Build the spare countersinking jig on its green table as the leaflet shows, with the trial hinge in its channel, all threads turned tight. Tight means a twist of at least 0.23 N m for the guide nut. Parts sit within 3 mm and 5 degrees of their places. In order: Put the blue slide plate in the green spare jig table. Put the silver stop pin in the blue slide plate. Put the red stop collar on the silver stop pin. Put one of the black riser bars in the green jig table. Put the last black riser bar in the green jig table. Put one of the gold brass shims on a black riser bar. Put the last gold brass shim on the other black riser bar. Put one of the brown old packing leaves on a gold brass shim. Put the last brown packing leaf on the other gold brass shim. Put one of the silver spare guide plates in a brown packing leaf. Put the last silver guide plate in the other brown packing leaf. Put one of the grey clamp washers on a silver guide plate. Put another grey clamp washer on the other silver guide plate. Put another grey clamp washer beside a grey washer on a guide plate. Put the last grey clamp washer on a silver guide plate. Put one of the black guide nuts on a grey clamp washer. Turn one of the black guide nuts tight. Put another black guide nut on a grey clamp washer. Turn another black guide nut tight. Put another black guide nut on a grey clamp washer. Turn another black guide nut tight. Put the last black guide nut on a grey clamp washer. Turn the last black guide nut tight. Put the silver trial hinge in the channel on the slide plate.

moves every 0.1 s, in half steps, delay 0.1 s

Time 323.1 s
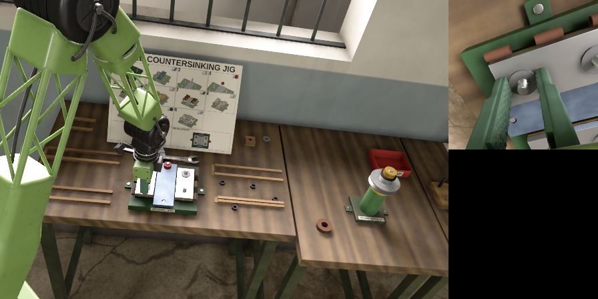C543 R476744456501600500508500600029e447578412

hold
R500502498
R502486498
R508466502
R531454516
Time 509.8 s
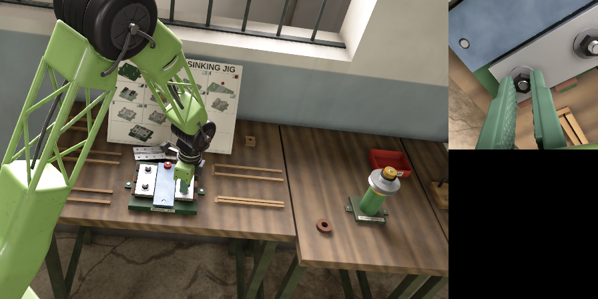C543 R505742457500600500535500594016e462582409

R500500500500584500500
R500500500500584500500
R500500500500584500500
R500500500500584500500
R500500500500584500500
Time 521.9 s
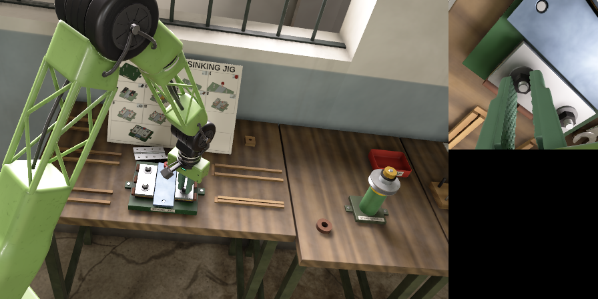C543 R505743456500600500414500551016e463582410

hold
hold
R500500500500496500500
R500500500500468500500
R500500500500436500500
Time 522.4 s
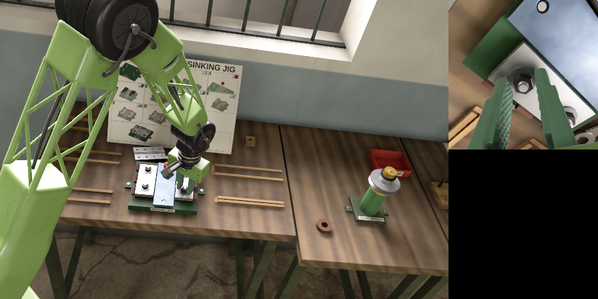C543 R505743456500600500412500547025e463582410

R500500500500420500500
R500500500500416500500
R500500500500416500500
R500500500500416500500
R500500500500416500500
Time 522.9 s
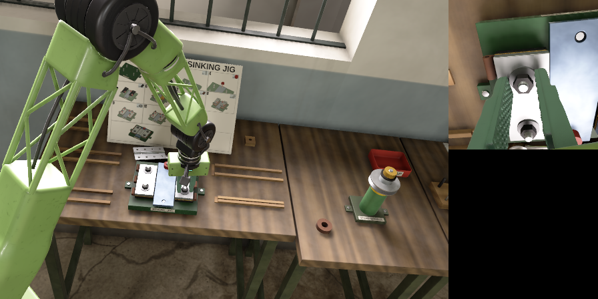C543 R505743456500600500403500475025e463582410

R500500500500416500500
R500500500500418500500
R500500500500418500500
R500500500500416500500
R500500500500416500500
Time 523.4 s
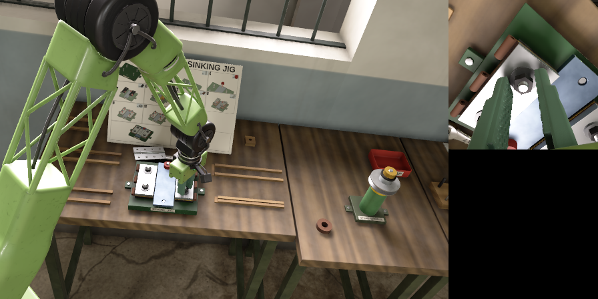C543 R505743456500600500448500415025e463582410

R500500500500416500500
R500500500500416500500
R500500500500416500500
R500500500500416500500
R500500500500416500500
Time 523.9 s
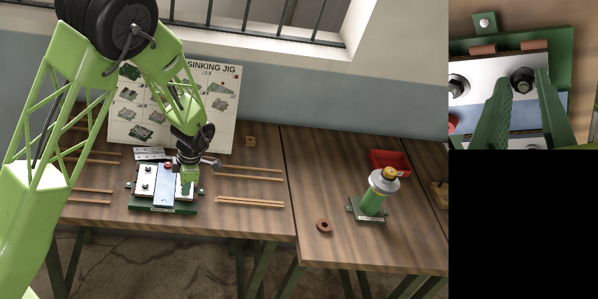C543 R505743457500600500523500403025e463582410

R500500500500416500500
R500500500500416500500
R500500500500416500500
R500500500500416500500
R500500500500416500500
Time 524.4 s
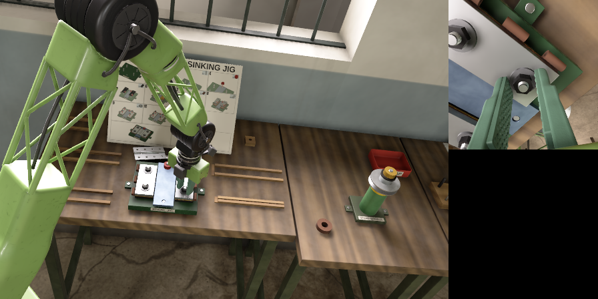C543 R505743457500600500589500454025e463582410

R500500500500416500500
R500500500500418500500
R500500500500418500500
R500500500500416500500
R500500500500416500500
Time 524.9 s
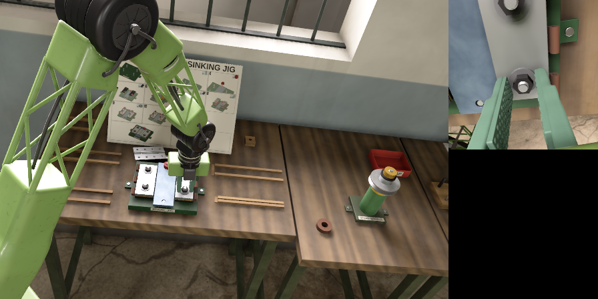C543 R505743457500600500598500522025e463582410

R500500500500416500500
R500500500500416500500
R500500500500416498500
R500500500500416498500
R500500500500416500500
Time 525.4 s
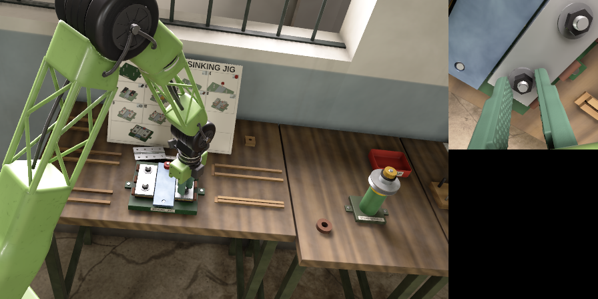C543 R505743457500600500554500584025e463582410

R500500500500416500500
R500500500500430500500
R500500500500462500500
R500500500500488500500
R500500500
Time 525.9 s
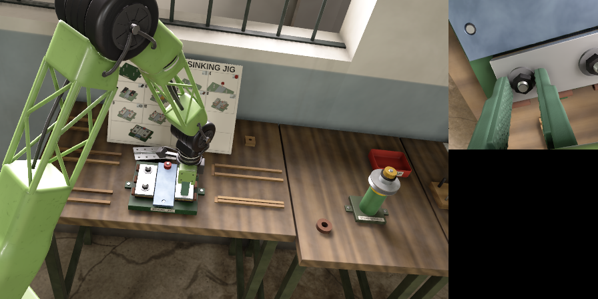C543 R505743457500600500501500600025e463582410

hold
R500500500500500500475
R500500500
hold
hold
hold
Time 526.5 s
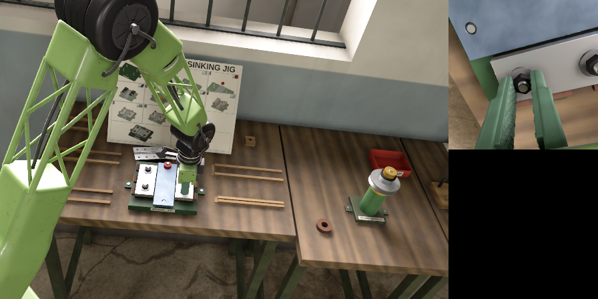C543 R505743457500600500500500600016e463582410

hold
R500500500500514500500
R500500500500546500500
R500500500500572500500
R500500500500582500500
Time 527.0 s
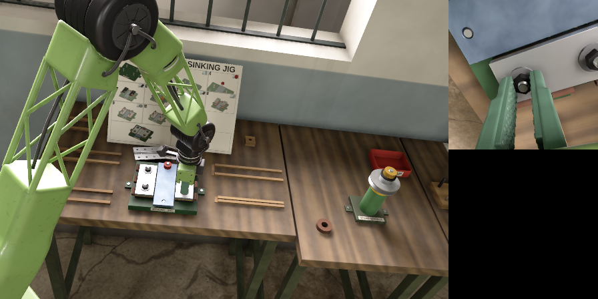C543 R505743457500600500515500599016e463582410

R500500500500584500500
R500500500500584500500
R500500500500584500500
R500500500500584500500
R500500500500584500500
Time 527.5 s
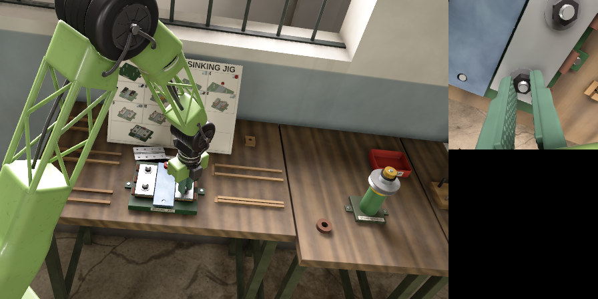C543 R505743456500600500580500560016e463582410

R500500500500584500500
R500500500500584500500
R500500500500584500500
R500500500500584500500
R500500500500584500500
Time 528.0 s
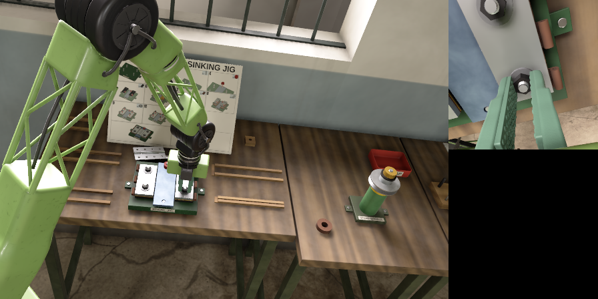C543 R505743456500600500599500487016e463582410

R500500500500582500500
R500500500500582500500
R500500500500584500500
R500500500500584500500
R500500500500584500500
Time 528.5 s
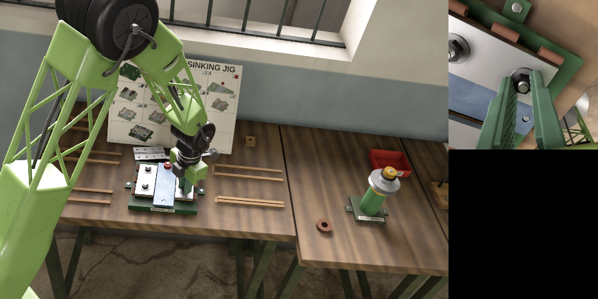C543 R505743456500600500561500421016e463582410

R500500500500584500500
R500500500500584500500
R500500500500584500500
R500500500500584500500
R500500500500584500500
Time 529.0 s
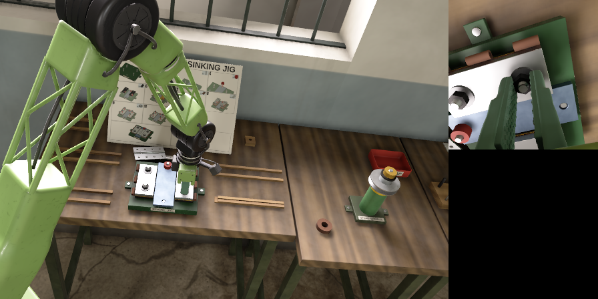C543 R505743456500600500488500401016e463582410

R500500500500584500500
R500500500500584500500
R500500500500584500500
R500500500500584500500
R500500500500584500500
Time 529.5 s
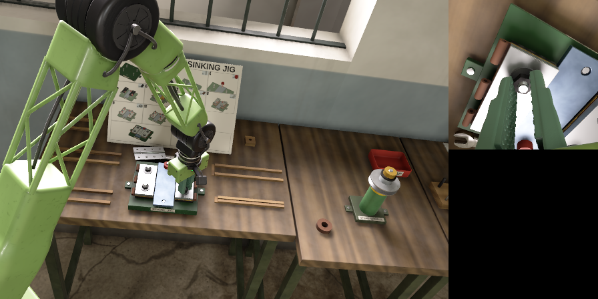C543 R505743457500600500422500438016e463582410

R500500500500584500500
R500500500500582500500
R500500500500582500500
R500500500500584500500
R500500500500584500500
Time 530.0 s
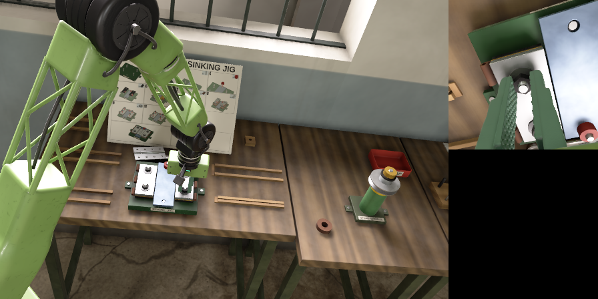C543 R505743457500600500401500510016e463582410

R500500500500560500500
hold
hold
R500500500500500500510
R500500500500500500509
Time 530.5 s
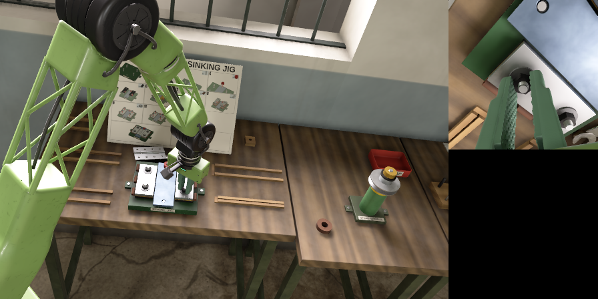C543 R505743457500600500413500550016e463582410

hold
hold
hold
R500500500500476500500
R500500500500442500500
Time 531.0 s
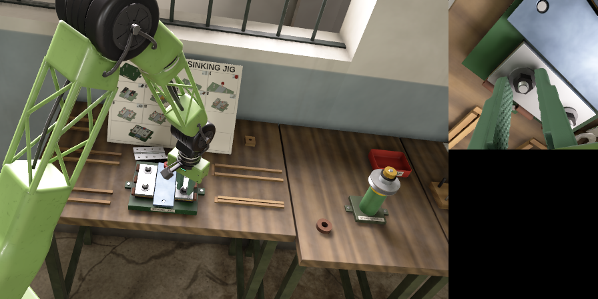C543 R505743457500600500413500549025e463582410

R500500500500422500500
R500500500500416500500
R500500500500416500500
R500500500500416500500
R500500500500416500500
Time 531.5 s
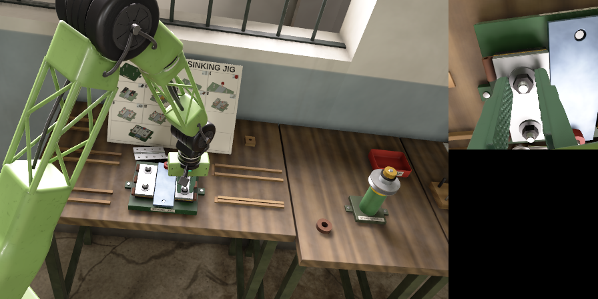C543 R505743457500600500402500478025e463582410

R500500500500416500500
R500500500500416500500
R500500500500416500500
R500500500500416500500
R500500500500416500500
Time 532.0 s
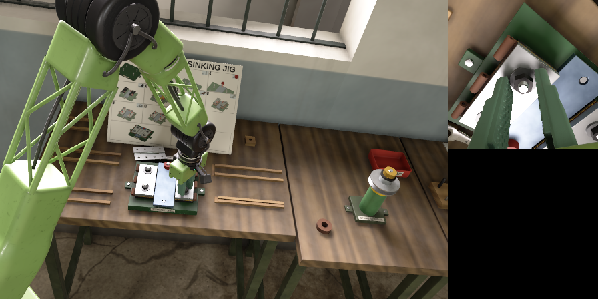C543 R505743457500600500446500416025e463582410

R500500500500416500500
R500500500500418500500
R500500500500418500500
R500500500500416500500
R500500500500416500500
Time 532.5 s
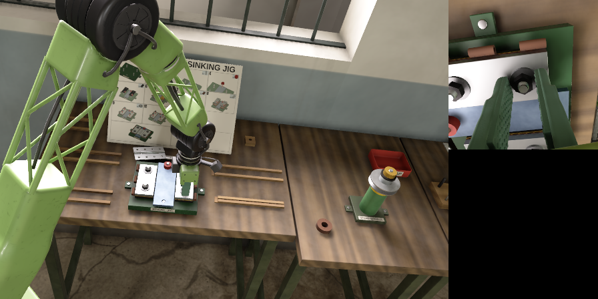C543 R505743457500600500520500402025e463582410

R500500500500416500500
R500500500500416500500
R500500500500416500500
R500500500500416500500
R500500500500416500500
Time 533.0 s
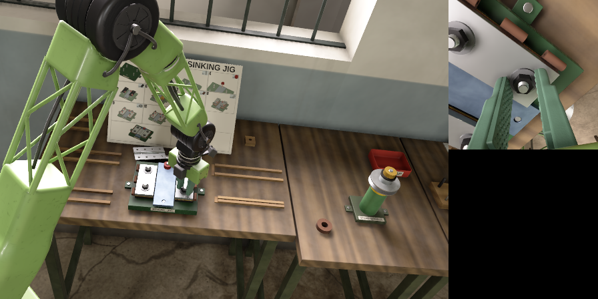C543 R505743457500600500583500445025e463582410

R500500500500416500500
R500500500500416500500
R500500500500416500500
R500500500500416500500
R500500500500416500500
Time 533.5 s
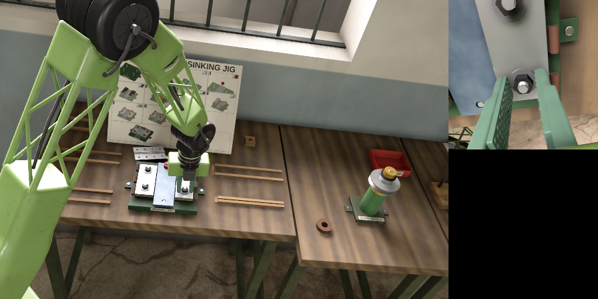C543 R505743457500600500598500520025e463582410

R500500500500418500500
R500500500500418500500
R500500500500416500500
R500500500500416500500
R500500500500416500500
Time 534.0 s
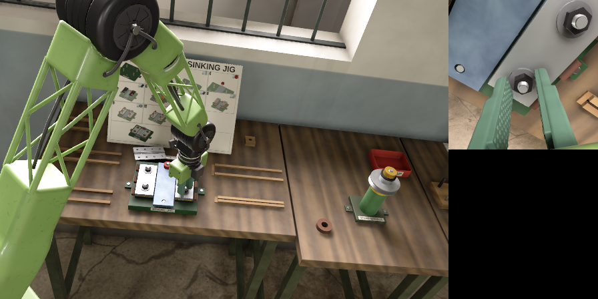C543 R505743457500600500556500583025e463582410

R500500500500416500500
R500500500500424500500
R500500500500454500500
hold
hold
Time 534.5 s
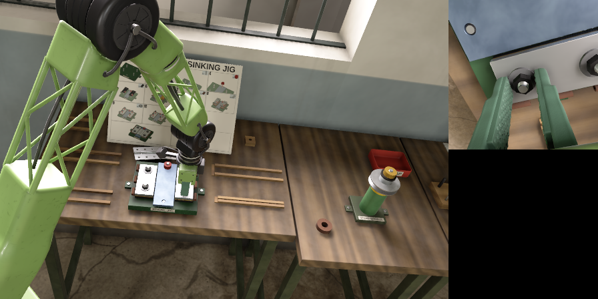C543 R505743457500600500500500600025e463582410

R500500500500500500475
hold
hold
hold
hold
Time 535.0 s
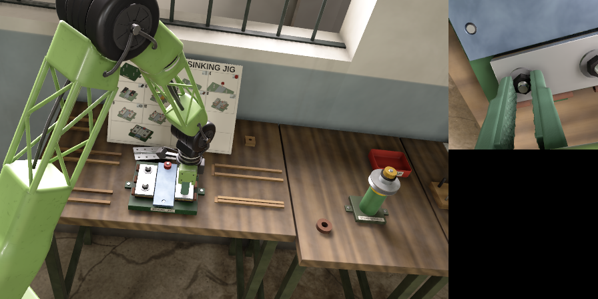C543 R505743456500600500500500600016e463582410

hold
hold
R500500500500522500500
R500500500500554500500
R500500500500574500500
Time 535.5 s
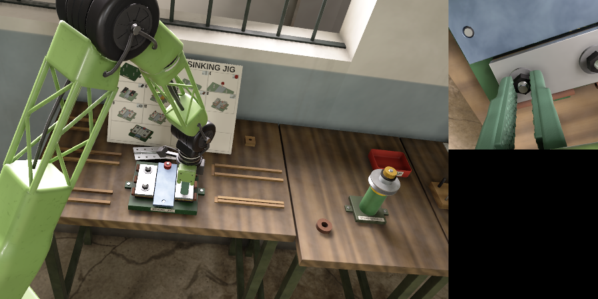C543 R505743456500600500512500599016e463582410

R500500500500580500500
R500500500500580500500
R500500500500582500500
R500500500500582500500
R500500500500580500500
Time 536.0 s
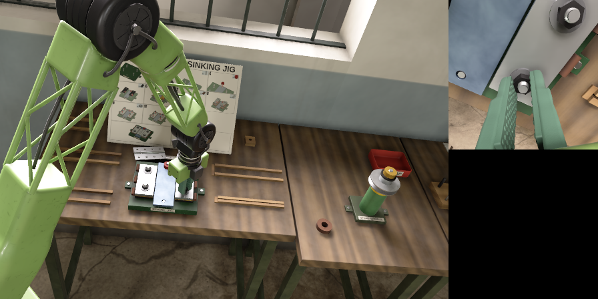C543 R505743457500600500576500565016e463582410

R500500500500580500500
R500500500500582500500
R500500500500582500500
R500500500500580500500
R500500500500580500500
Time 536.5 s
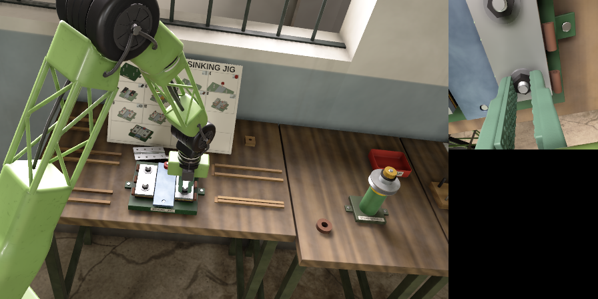C543 R505743457500600500600500496016e463582410

R500500500500580500500
R500500500500582500500
R500500500498582500500
R500500500498580500500
R500500500500580500500
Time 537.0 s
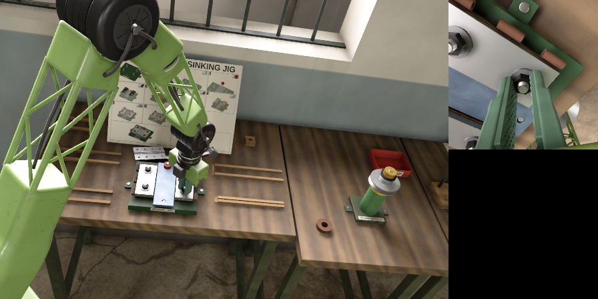C543 R505743456500600500570500429016e463582410

R500500500500582500500
R500500500500582500500
R500500500500580500500
R500500500500580500500
R500500500500582500500
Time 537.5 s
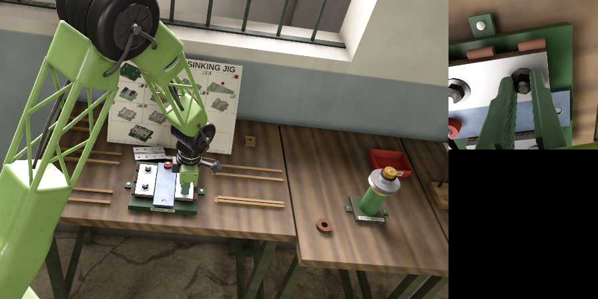C543 R505743457500600500503500400016e463582410

R500500500500582500500
R500500500500580500500
R500500500500580500500
R500500500500582500500
R500502500500578500500
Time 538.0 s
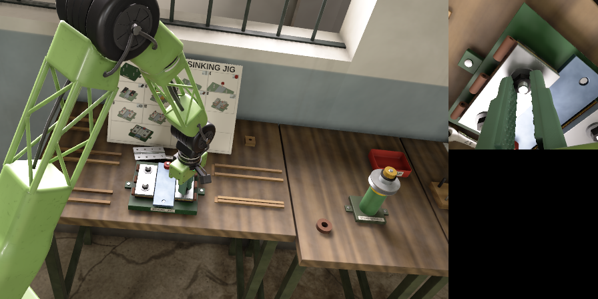C543 R505743457500600500434500425016e463582410

R500502500500566500500
R500502500500556500500
R500502500500552500500
R500502500500550500500
R500500500500548500500
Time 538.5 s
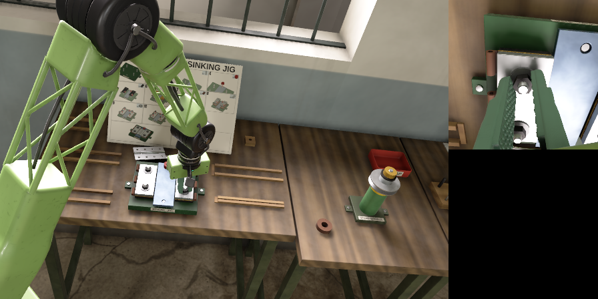C543 R505743457500600500405500470018e463582410

R500500500500542500500
R500500500500524500500
hold
hold
R500500500500500500510
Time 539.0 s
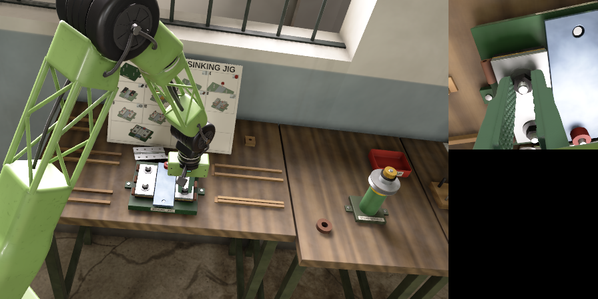C543 R505743457500600500400500493018e463582410

R500500500500500500506
hold
hold
R500500500500488500500
R500500500500456500500
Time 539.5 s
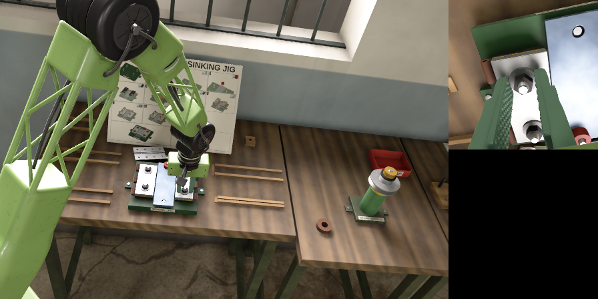C543 R505743457500600500400500492024e463582410

R500500500500428500500
R500500500500418500500
R500500500500424500500
R500500500500454500500
hold
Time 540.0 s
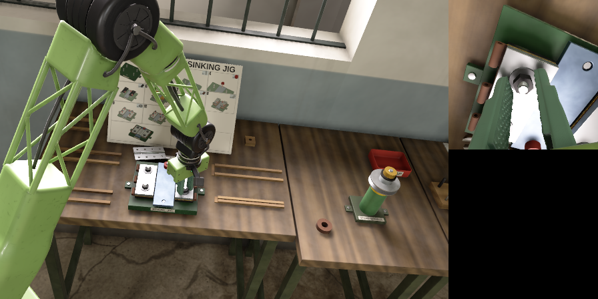C543 R505743457500600500423500436024e463582410

hold
R500500500500500500476
hold
hold
hold
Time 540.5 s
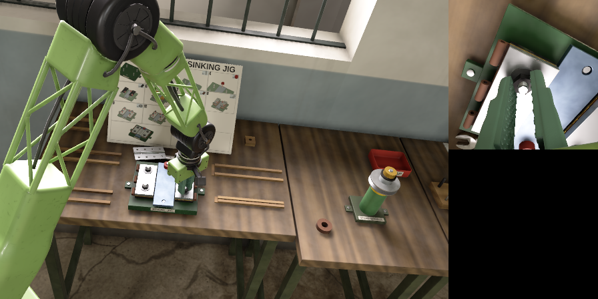C543 R505743457500600500425500434016e463582410

hold
R500500500500482500500
R500500500500454500500
R500500500500434500500
R500500500500428500500
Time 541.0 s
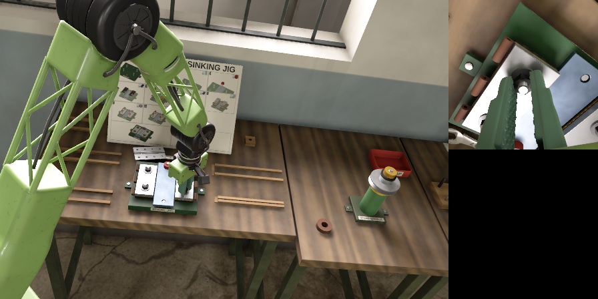C543 R505743457500600500440500420016e463582410

R500500500500428500500
R500500500500428500500
R500500500500428500500
R500500500500430500500
R500500500500448500500
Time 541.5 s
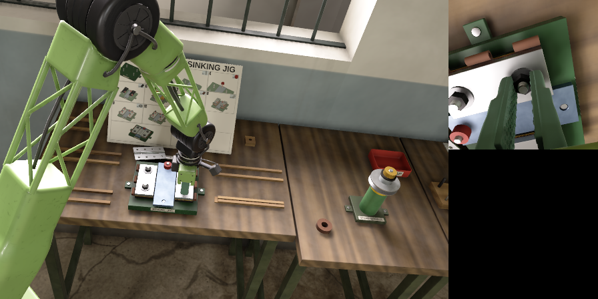C543 R505743457500600500503500400016e463582410

R500500500500476500500
hold
hold
R500500500500500500517
hold
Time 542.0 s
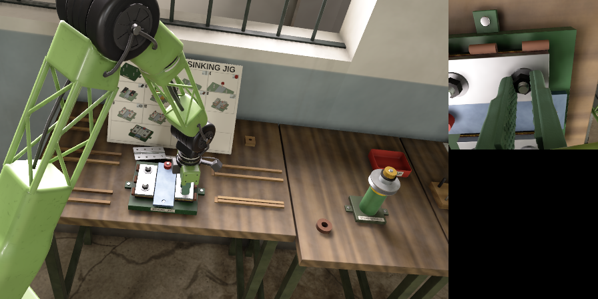C543 R505743457500600500520500402018e463582410

hold
hold
hold
R500502500
R500504500
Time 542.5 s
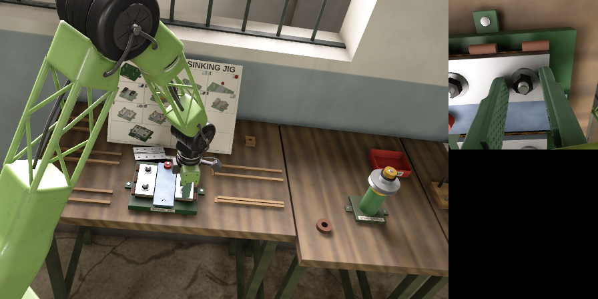C543 R505743457500600500520500402033e463582410

hold
R500504500
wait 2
R500502500500500500490
R500502500500500500481
hold
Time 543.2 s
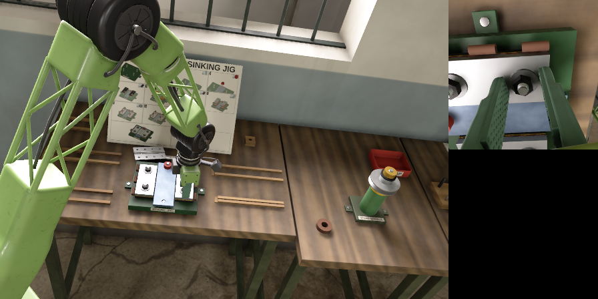C543 R505744456500600500520500402033e463583411

hold
hold
hold
hold
hold
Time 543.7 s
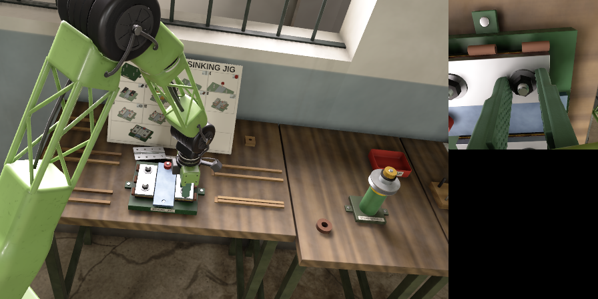C543 R505744456500600500520500402026e463583411

R500502500500500500510
R500502500500500500505
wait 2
R500500500
R500498500
R500494500
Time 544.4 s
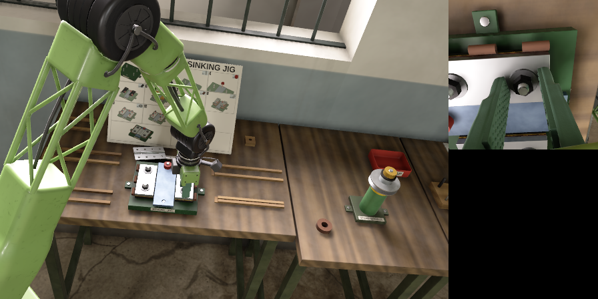C543 R505744456500600500520500402031e463583411

hold
hold
hold
R500500500500500500469
hold
hold
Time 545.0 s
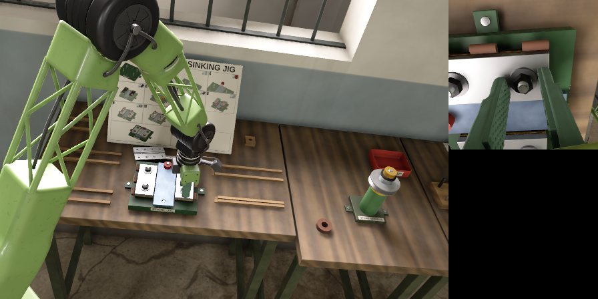C543 R505743456500600500520500402028e463582410

hold
hold
hold
R500498500500508500500
R500498500500536500500
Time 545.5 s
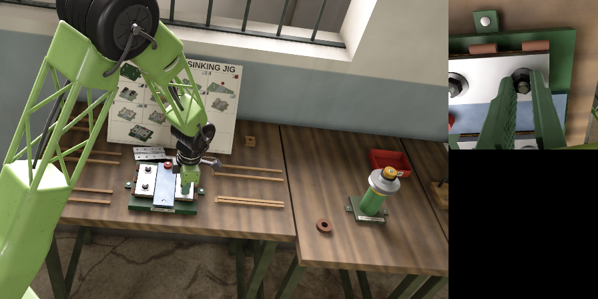C543 R505743457500600500520500402016e463582410

R500498500500564500500
R500500500500576500500
R500500500500578500500
R500500500500578500500
R500500500500578500500
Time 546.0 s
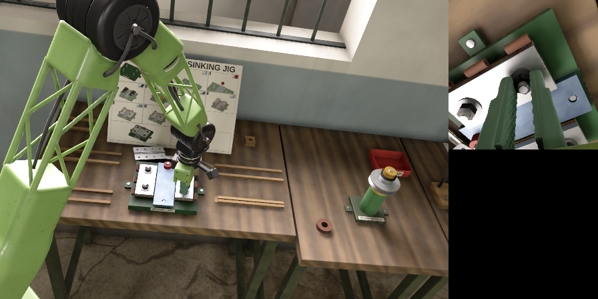C543 R505743457500600500467500406016e463582410

R500500500500578500500
R500500500500576500500
R500500500500566500500
R500500500500554500500
R500500500500548500500
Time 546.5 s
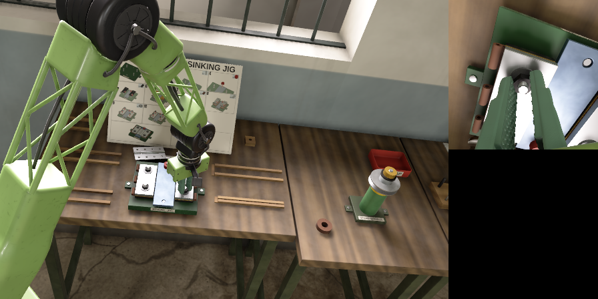C543 R505743457500600500414500448016e463582410

R500500500500548500500
R500500500500548500500
R500498500500544500500
R500500500500530500500
hold
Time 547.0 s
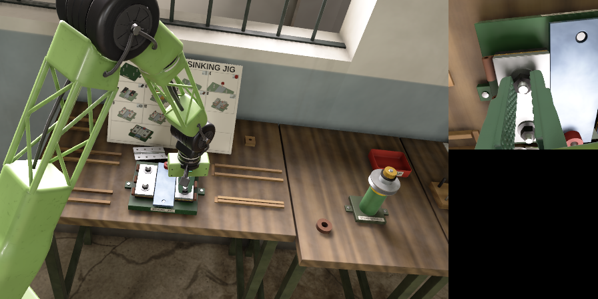C543 R505743457500600500401500487016e463582410

hold
R500500500500504500510
R500500500500504500508
hold
hold
